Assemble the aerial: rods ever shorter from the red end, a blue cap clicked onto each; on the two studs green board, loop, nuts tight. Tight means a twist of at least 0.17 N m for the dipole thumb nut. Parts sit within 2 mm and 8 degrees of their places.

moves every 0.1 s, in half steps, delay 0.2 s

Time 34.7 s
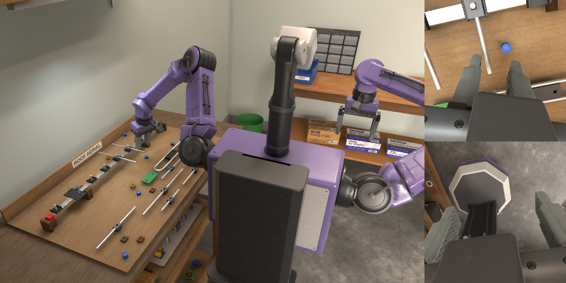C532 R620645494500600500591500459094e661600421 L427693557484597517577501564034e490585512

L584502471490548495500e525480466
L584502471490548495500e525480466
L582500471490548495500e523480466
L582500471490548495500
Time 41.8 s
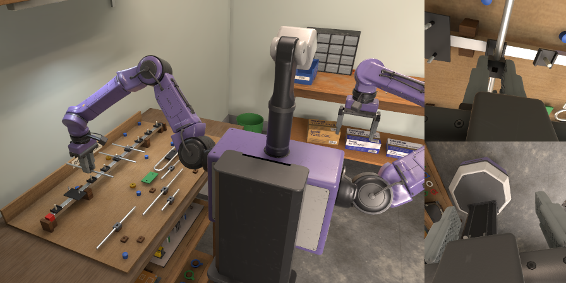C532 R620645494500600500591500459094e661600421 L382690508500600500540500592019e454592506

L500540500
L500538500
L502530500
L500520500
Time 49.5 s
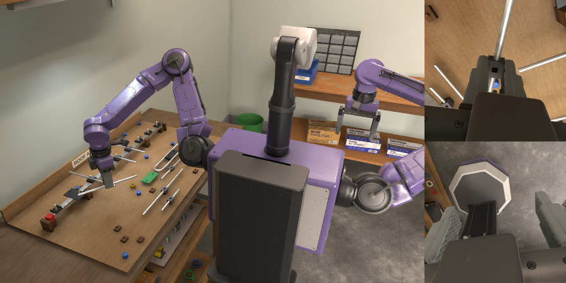C532 R620645494500600500591500460094e661600421 L406687486500600499455501589019e473590515

L470500575502548500500e494508506
L470500575502548500500
L470500575502546500500
L470500575500546500500
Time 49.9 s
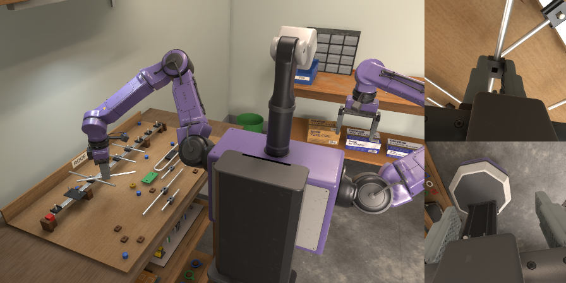C532 R620645494500600500591500459094e661600421 L401687499500600499481501598019e472591516

L470500575500548500500
L470500575500548500500
L470502575502548500500
L470502573502544502500
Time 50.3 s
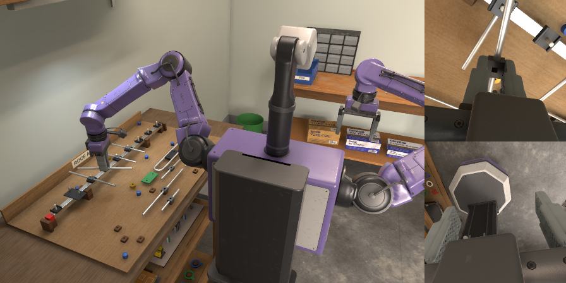C532 R620645494500600500591500460094e661600421 L396688512501600499509501600019e469592516

L473504568502542502500
L478504556502536502500
L483506539500526500500e487516507
L490506525500516500500
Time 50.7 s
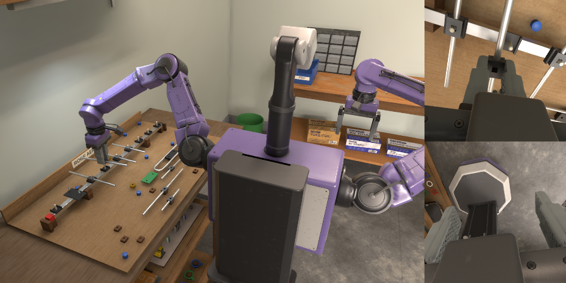C532 R620645494500600500591500460094e661600421 L391688523500600500534500594019e466594517

hold
hold
hold
hold
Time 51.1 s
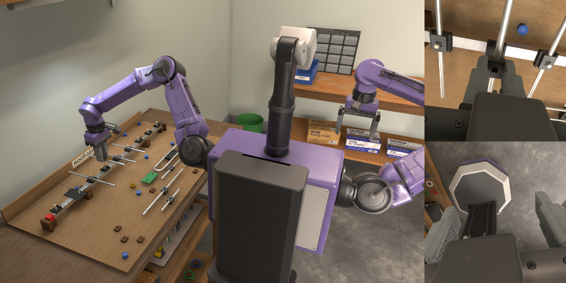C532 R620645494500600500591500459094e661600421 L390689526500600500540500592019e465596518

L500510500
L500520500502500500500
L502532500
L502538500
L500540498
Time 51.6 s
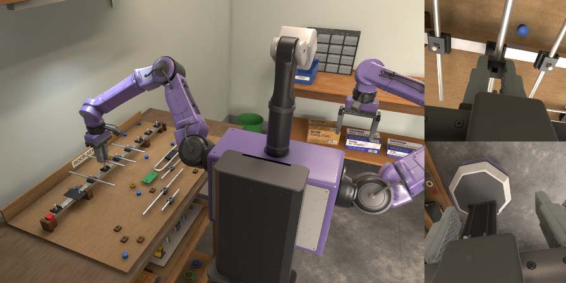C532 R620645494500600500591500460094e661600421 L390692527500600500540500592019e464597518

L500536498
L500528500
L500520500
hold
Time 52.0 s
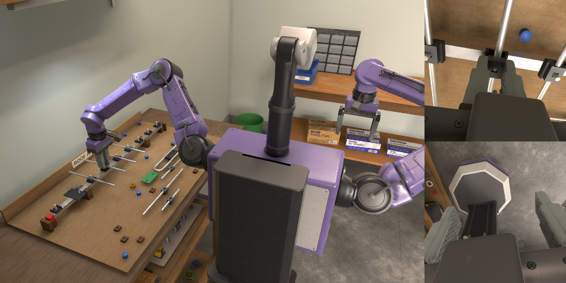C532 R620645494500600500591500460094e661600421 L390698526500600500540500592019e461599518

hold
hold
L500500500500502500511
hold
hold
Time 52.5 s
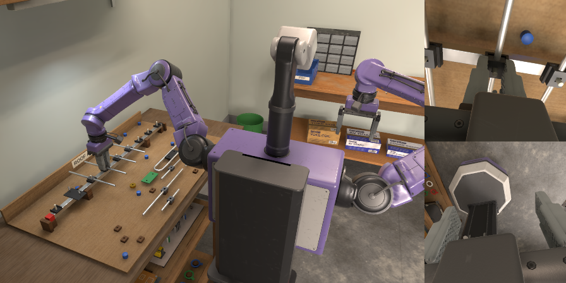C532 R620645494500600500591500459094e661600421 L390699526500600500540500592019e461600519

hold
L500498500
L504484500500496500500
L510468501500492500500
L528454504500480500500
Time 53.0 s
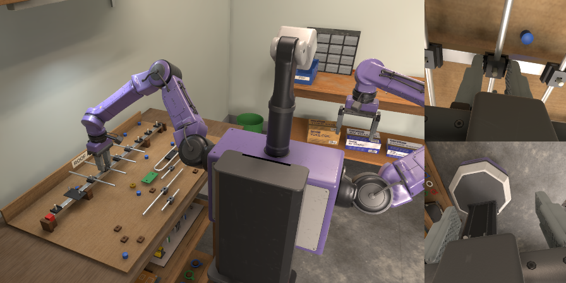C532 R620645494500600500591500459094e661600421 L390699526500600500540500591030e461599519

L545452506500468500485e559476505
L559460507500458500500
L565470509500454500500
L567482509500452500500
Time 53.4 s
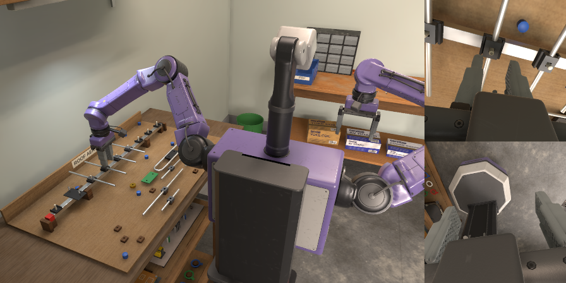C532 R620645494500600500591500460094e661600421 L396691527500600501526500597015e469595519

L567490509500452498500
L567494507500452498500
L567496509500452498500
L567498509500452500500e567500505
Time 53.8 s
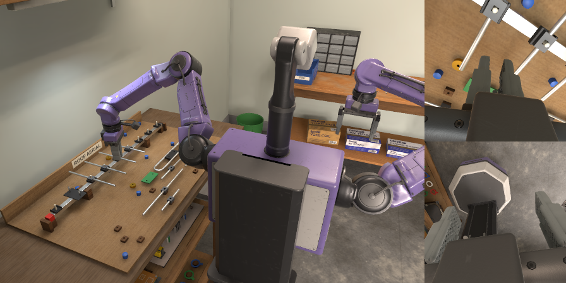C532 R620645494500600500591500459094e661600421 L408689529500600500498500600015e481593519

L567500509500452500500
L567500509500452500500
L567500509500452498500
L567500509500452498500
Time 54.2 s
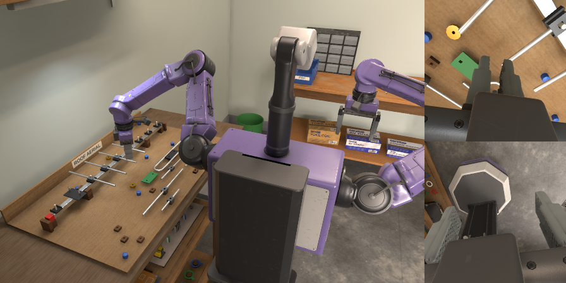C532 R620645494500600500591500460094e661600421 L419689530499600500470499595015e492593520

L567500509500452498500
L567502509500452498500e563504491
L567502509500452498500
L567504507500452498500
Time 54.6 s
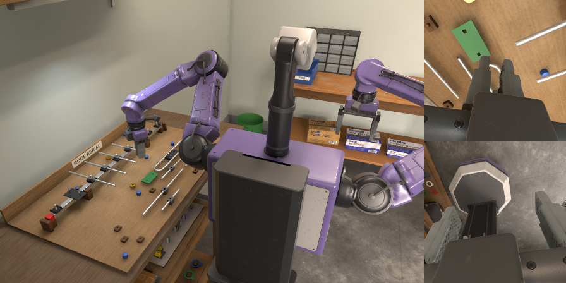C532 R620645494500600500591500459094e661600421 L430689532500600500444499583015e502592518

L565508509500454500500
L565516509500454500500
L565524509500454500500
L561540507500456498500e544520496
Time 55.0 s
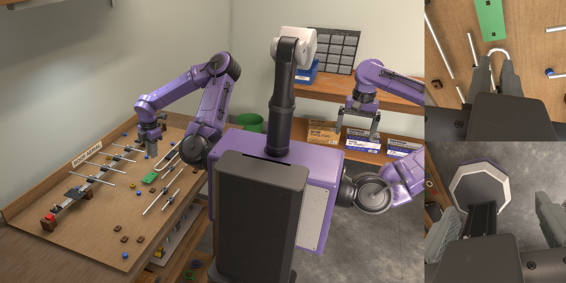C532 R620645494500600500591500459094e661600421 L441690533499600500424499565015e513594515

L555552508500460498500
L536554503500472498500
L520546502
L508528499
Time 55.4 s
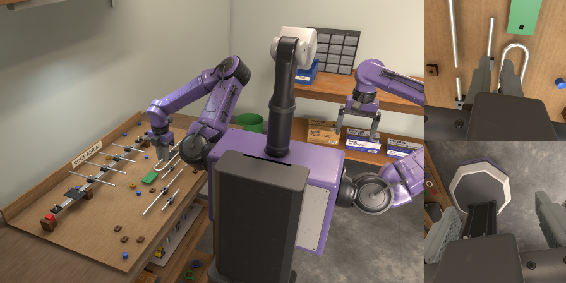C532 R620645494500600500591500460094e661600421 L451698534500600500411500545015e519597515

hold
L500502500500500500500
L500500500
hold
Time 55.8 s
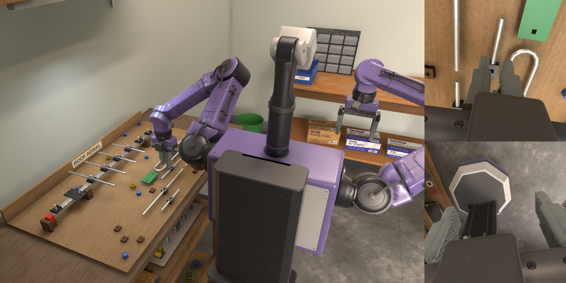C532 R620645494500600500591500460094e661600421 L452701534500600500410500543015e518598516

hold
L500510500
L500520502
L502538504
L502550506e488524527
L502552506
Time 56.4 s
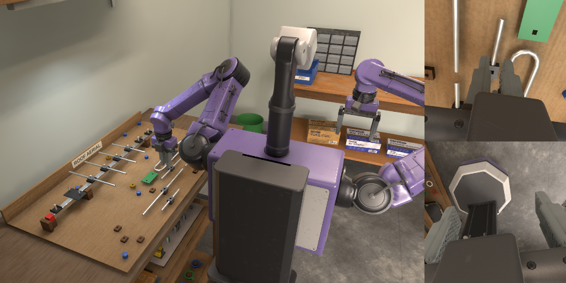C532 R620645494500600500591500460094e661600421 L452703534500600500410500543015e517599518

L500546504
L500532502
L500520500
hold
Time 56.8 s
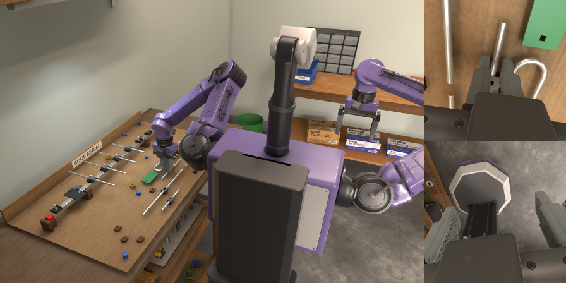C532 R620645494500600500591500459094e661600421 L452712535500600500410500543015e515603522

hold
hold
L500500500500500500485
hold
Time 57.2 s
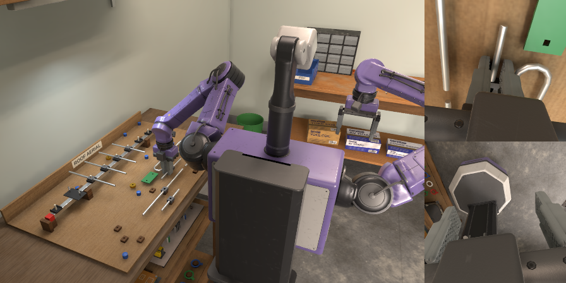C532 R620645494500600500591500459094e661600421 L452713535500600500410500543015e514603523

hold
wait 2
L500490498
L500476500
L496446502500502500500
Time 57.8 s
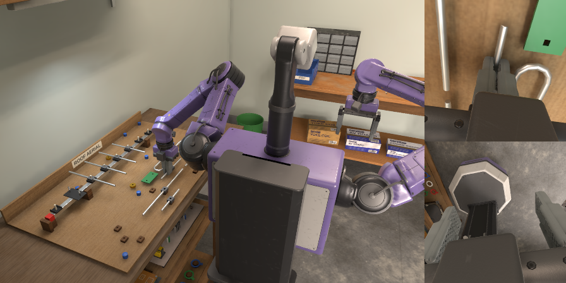C532 R620645494500600500591500460094e661600421 L452713535500600500410500543006e514603523

L493418509500508500500e523472464
L482402520500518500500e517470467
L470402532500530500500
L459420545500540500500
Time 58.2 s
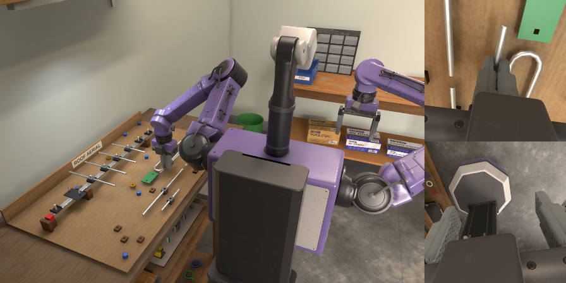C532 R620645494500600500591500460094e661600421 L451702536500600500412500547006e517599518

L452442550498544500500
L450462552500546500500
L452476552500548500500e458504521
L452486552500548500500
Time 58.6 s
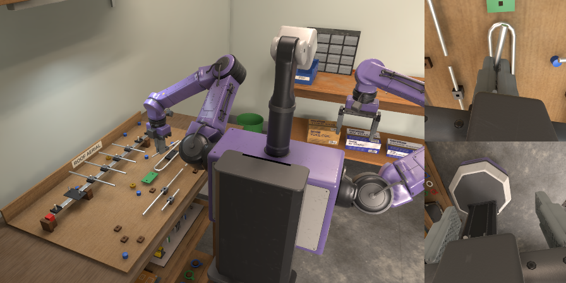C532 R620645494500600500591500459094e661600421 L444690544500600500425501566006e513596517

L452494552500548502500
L452498552500546502500
L454500552502546500500
L454500552502546500500
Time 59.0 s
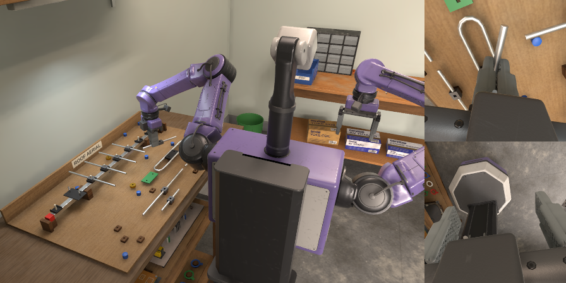C532 R620645494500600500591500460094e661600421 L436688553500600499447501585006e504597522

L454500552502548500500
L452500552500548500500e450520522
L452500550500548500500e449524520
L452500552500546500500
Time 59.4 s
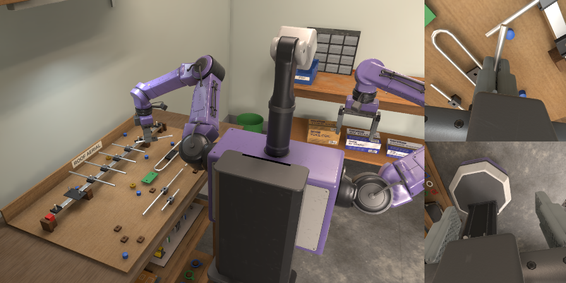C532 R620645494500600500591500459094e661600421 L428688562500600500472500596006e495599525

L452500552502546500500
L452500552502546502500
L452500550502546502500
L454500552502546500500
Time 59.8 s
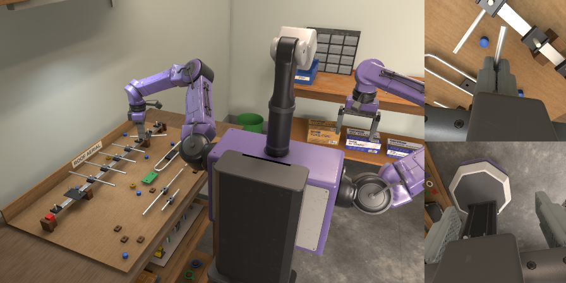C532 R620645494500600500591500460094e661600421 L420688571500600499499501600006e485604528

L454502552500546500500
L456504548500544500500
L459504541500540502500
L469504533502530500500
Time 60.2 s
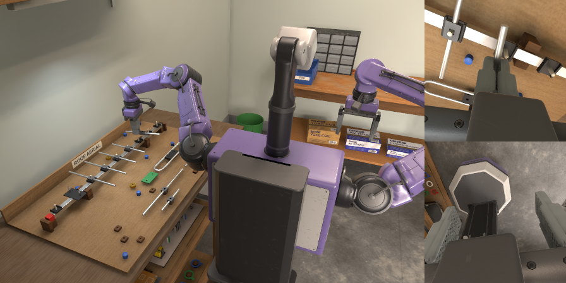C532 R620645494500600500591500460094e661600421 L412689579500600499526501597006e475609530

L480504522502520500500
L489504511
hold
L500500502
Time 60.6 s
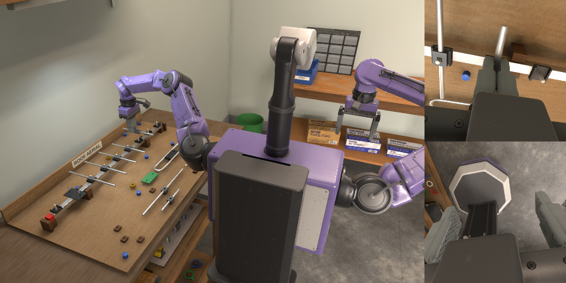C532 R620645494500600500591500460094e661600421 L408690584500600500539500592006e468613530

hold
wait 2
L500510500500502502500
L500520500
L500534500e507520511
